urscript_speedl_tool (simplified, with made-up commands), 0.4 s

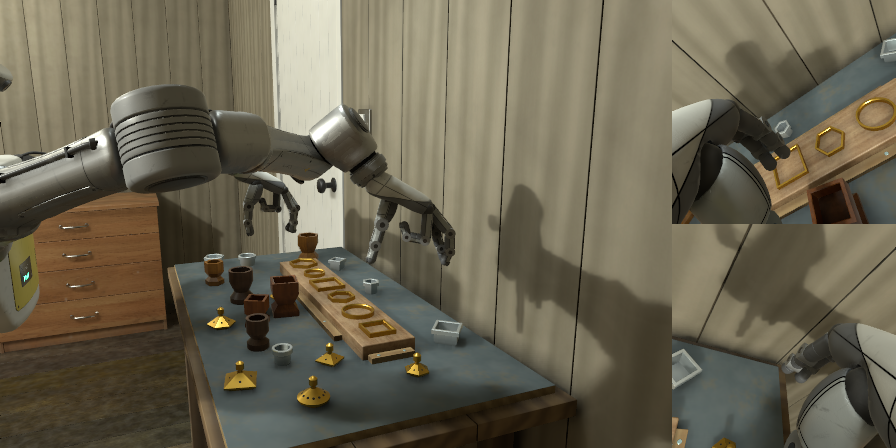R 117 248 888, 0 100 0, 100 0 -8, 104, tips 9 -10 133, 26 112 135, 7 113 135, -11 44 71. L -148 258 1163, 0 100 0, -91 0 -42, 75, tips 11 -7 134, 26 -99 136, 6 -96 135, -11 -44 72. Base. Camera 1295, 0 21 98, 100 1 0

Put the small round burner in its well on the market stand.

right: speedl(in_tool([-0.002, 0.001, 0.001, 0.00, 0.00, 0.00]), a=5)
right: rq_move(0)
right: set_thumb([0.000, 0.000, 0.000])
right: set_index([0.000, 0.000, 0.000])
right: set_middle([0.000, 0.000, 0.000])
right: set_ring([0.000, 0.000, 0.000])
left: speedl(in_tool([0.180, 0.098, 0.117, 0.01, 0.01, -0.23]), a=5)
left: rq_move(102)
left: set_thumb([0.000, -0.008, 0.000])
left: set_index([0.000, 0.008, 0.000])
left: set_middle([0.000, 0.010, 0.000])
left: set_ring([0.001, 0.001, -0.001])
set_base([0.000, 0.000, 0.000])
